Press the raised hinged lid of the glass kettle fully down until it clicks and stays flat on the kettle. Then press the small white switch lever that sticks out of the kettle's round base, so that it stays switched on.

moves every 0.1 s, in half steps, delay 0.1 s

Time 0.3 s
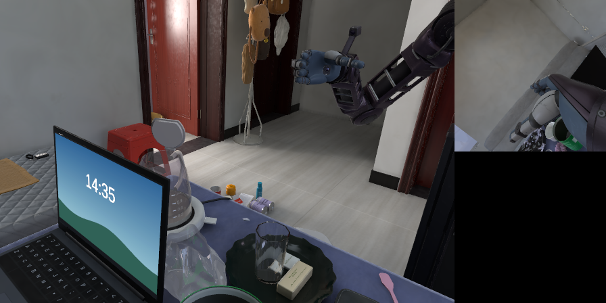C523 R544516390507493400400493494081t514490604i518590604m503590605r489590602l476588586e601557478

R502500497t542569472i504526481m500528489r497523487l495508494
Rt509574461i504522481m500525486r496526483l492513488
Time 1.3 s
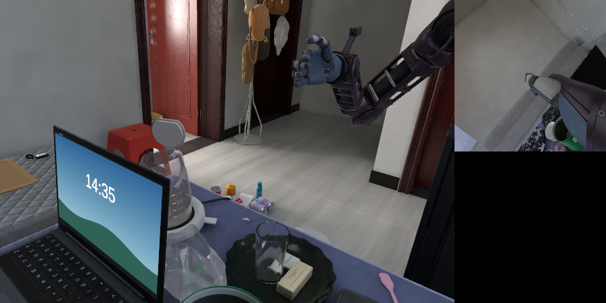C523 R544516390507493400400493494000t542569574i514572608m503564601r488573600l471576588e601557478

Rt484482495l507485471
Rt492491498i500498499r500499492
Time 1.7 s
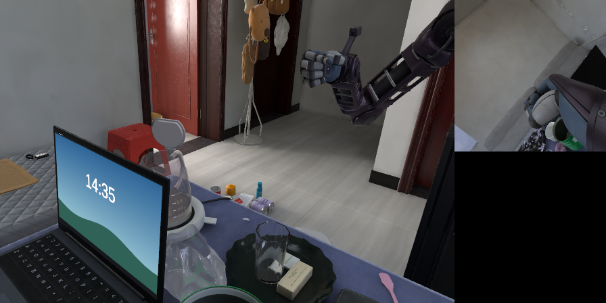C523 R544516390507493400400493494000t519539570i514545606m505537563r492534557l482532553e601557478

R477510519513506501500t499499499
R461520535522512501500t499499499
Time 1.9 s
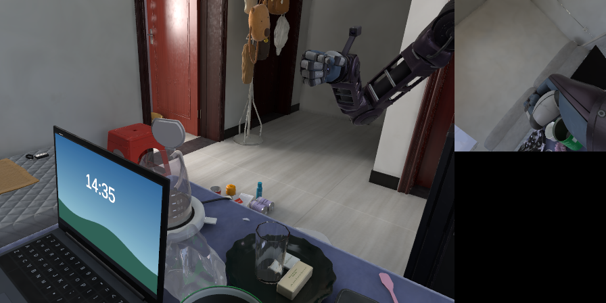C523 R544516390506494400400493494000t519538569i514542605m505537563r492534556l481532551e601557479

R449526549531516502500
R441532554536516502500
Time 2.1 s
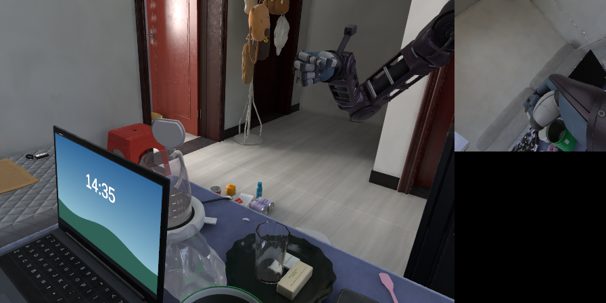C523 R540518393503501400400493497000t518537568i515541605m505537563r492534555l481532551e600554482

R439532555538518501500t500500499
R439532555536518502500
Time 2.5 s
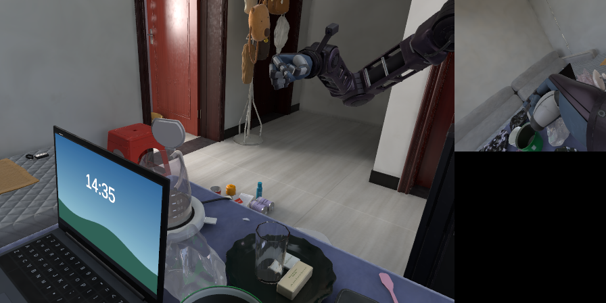C523 R528525405491525404401491507000t518537567i515541605m505537563r492534555l481532551e598546489

R439534555538518501500e480462519
R438532552537518500500e478464515
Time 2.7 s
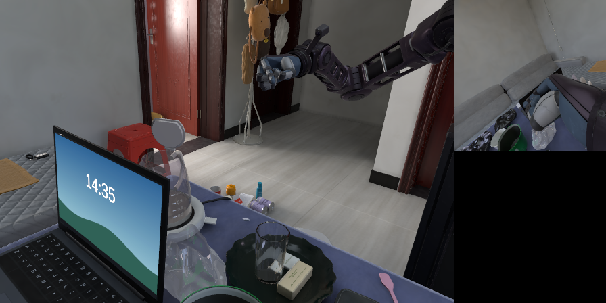C523 R522529411486537408401489511000t518537567i515541605m505537563r492534555l481532551e596542491

R438532552537518500500e476468509
R438532552537518503500e476474502
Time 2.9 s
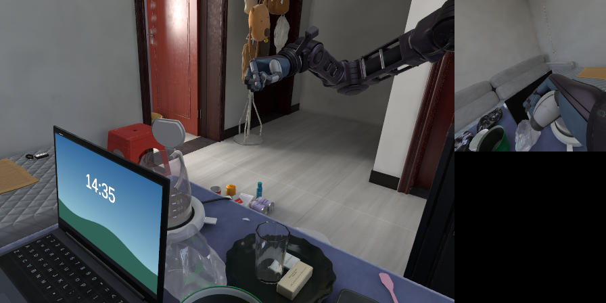C523 R515533416481548414402488515000t518537567i515541605m505537563r492534555l481532551e594538493

R438534552537518503500e474474501
R438534552537518503500e471476497
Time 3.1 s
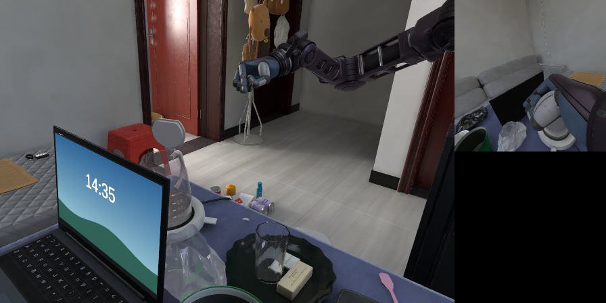C523 R509536422475558422403485519000t518537567i515541605m505537563r492534555l481532551e592536493

R439534550537520503500e470474496
R439534550537520503500e467476493
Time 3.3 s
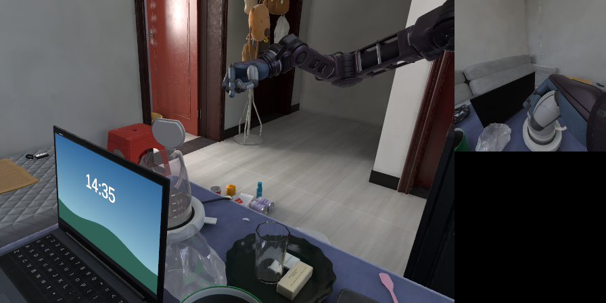C523 R502540428471567432404481523000t518537567i515541605m505537563r492534555l481532551e589533493

R439534550536518502500
R438534552536518502500
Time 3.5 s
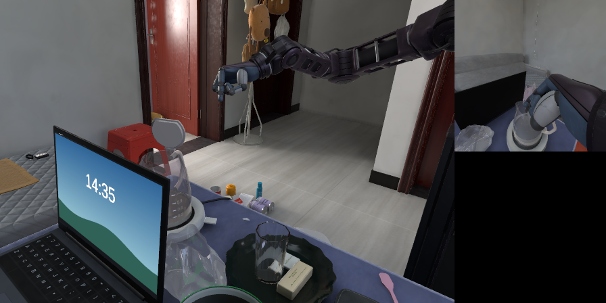C523 R496544433466575443406477526000t518537567i515541605m505537563r492534555l481532551e586531493

R439534550538518501500
R437534549538518501500
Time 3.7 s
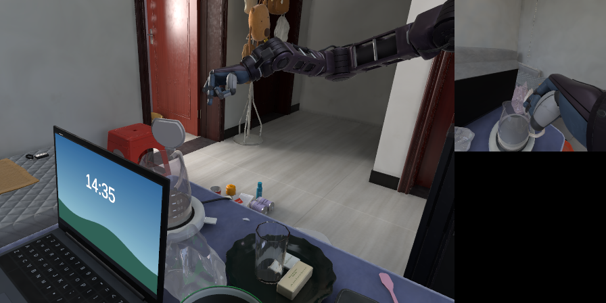C523 R490548439462581454408473529000t518537567i515541605m505537563r492534555l481532551e583529491

R437534549537518503500
R440534548535518504500e455468474
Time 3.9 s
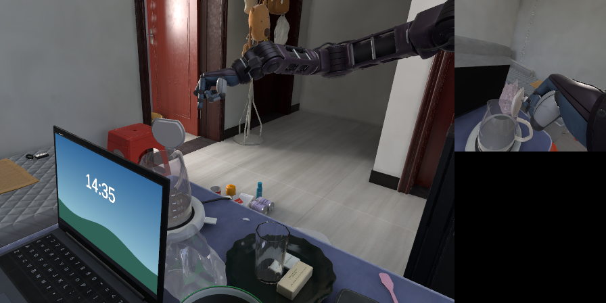C523 R483551444460586467410469530000t518537567i515541605m505537563r492534555l481532551e579526489

R444532544533516503500
R453528538530514501500
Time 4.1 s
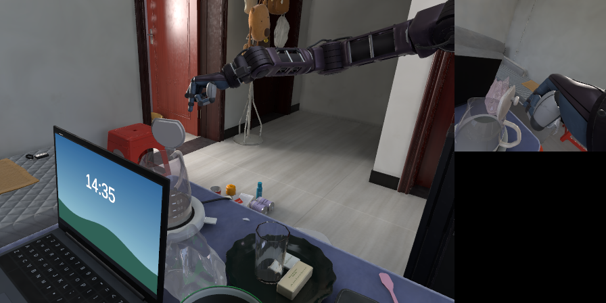C523 R477555450457588480412465532000t518537567i515541605m505537563r492534555l481532551e574524487

R462520529522512501500
R478512518515508502500
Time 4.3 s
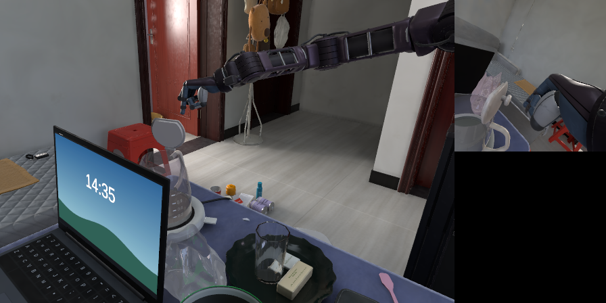C523 R472558455456590492414461532000t518537567i515541605m505537563r492534555l481532551e570520484

R491504508
hold
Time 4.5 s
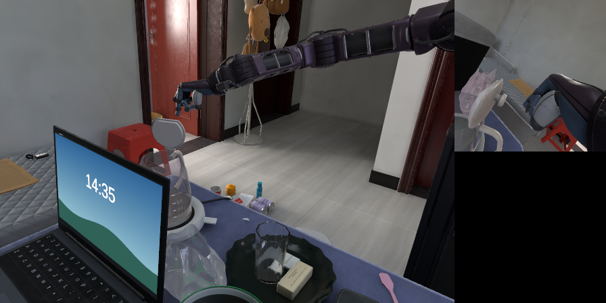C523 R469560457456590498415459532000t518537567i515541605m505537563r492534555l481532551e568518482

hold
hold
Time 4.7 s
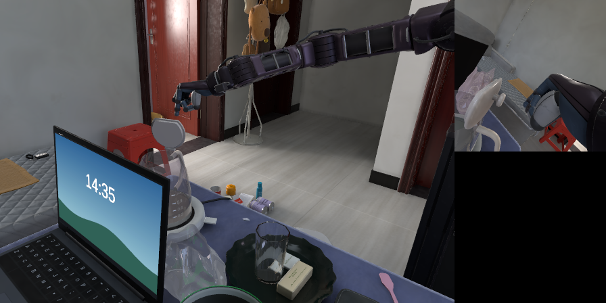C523 R468560457456590499415458532000t518537567i515541605m505537563r492534555l481532551e567518482

hold
R504498498
R506498497
hold
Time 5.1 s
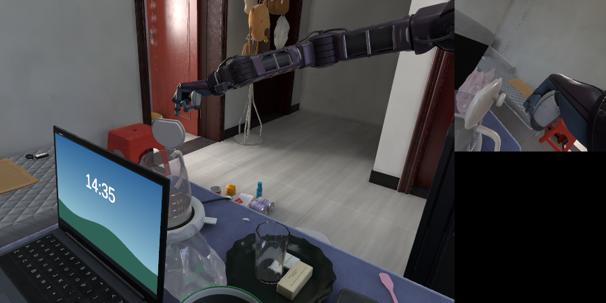C523 R468560457456590499415458532000t518537567i515541605m505537563r492534555l481532551e567518482

R504498498
hold
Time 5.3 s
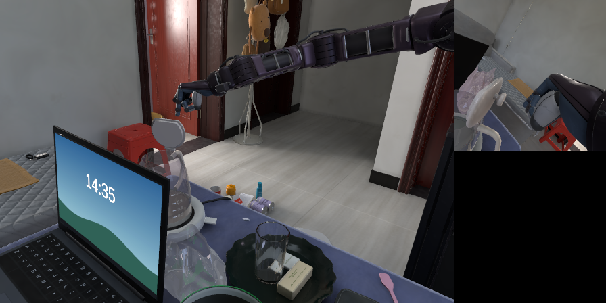C523 R469560457456590499415458532000t518537567i515541605m505537563r492534555l481532551e568519482

hold
R500498496
R498502476
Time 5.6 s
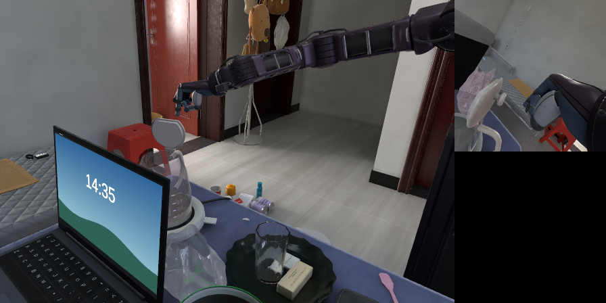C523 R469560457456590499415458532000t518537567i515541605m505537563r492534555l481532551e568519482

R495508456
R493510445
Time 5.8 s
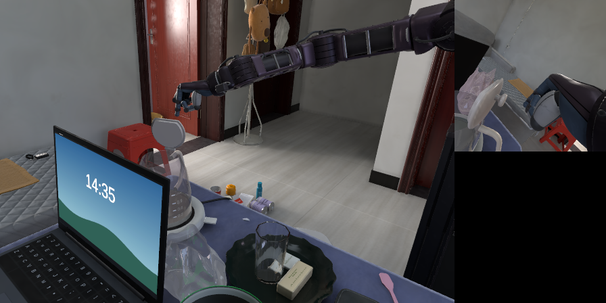C523 R469560456456590499415458532000t518537567i515541605m505537563r492534555l481532551e567519481

R491510448
R489506447
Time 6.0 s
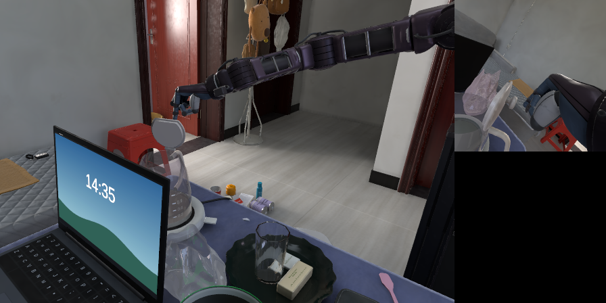C523 R468561450456590499415458532000t518537567i515541605m505537563r492534555l481532551e565520478

R486502444
R486502441
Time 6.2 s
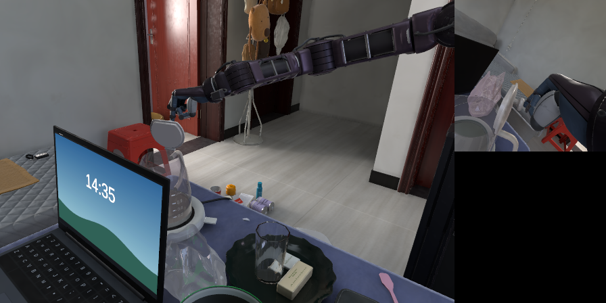C523 R466562444456590499415458532000t518537567i515541605m505537563r492534555l481532551e563525471

R486508441
R486520444
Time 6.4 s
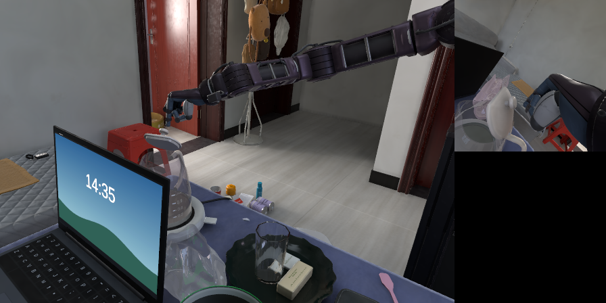C523 R465562440456590499415458532000t518537567i515541605m505537563r492534555l481532551e562527469

R488526449
R491528460
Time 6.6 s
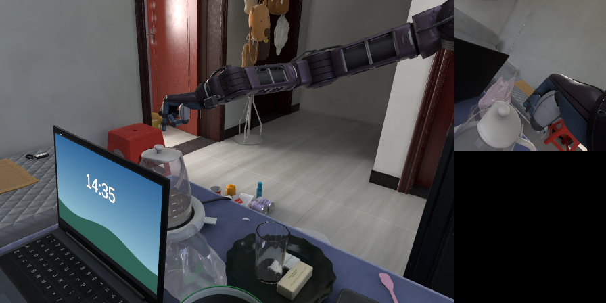C523 R463565433456590499415458532000t518537567i515541605m505537563r492534555l481532551e560532460

R495526472
R497526485
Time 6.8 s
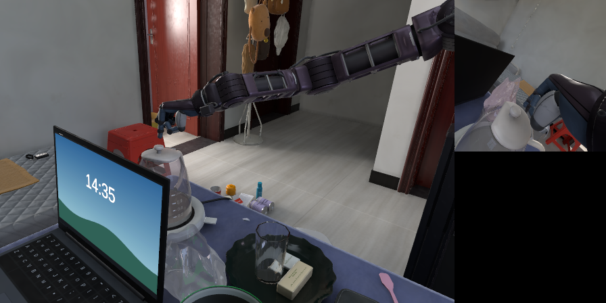C523 R462567430456590499415458532000t518537567i515541605m505537563r492534555l481532551e560533458

R501524491
R502524497
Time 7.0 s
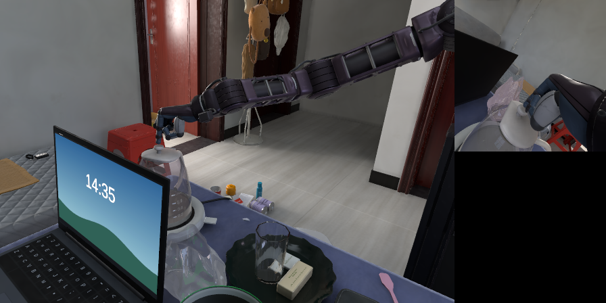C523 R461570428456590499415458532000t518537567i515541605m505537563r492534555l481532551e560535454

R503524499
R500524500i500498499
